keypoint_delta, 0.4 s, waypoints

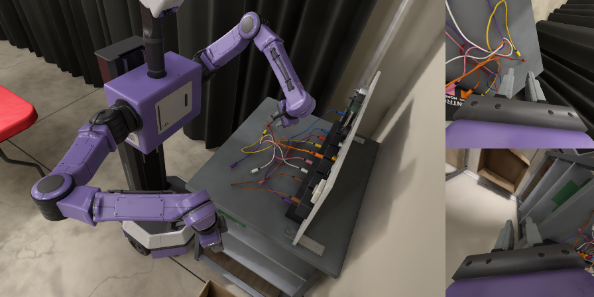R 46 743 345, 29 96 6, -20 0 98, 27. L 286 687 843, -7 82 57, -29 -56 77, 27. Base. Camera 1674, 6 72 69, 100 -8 0

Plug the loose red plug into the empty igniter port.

R500500500500500501500500501 L519544608426523432485503490 B500500500
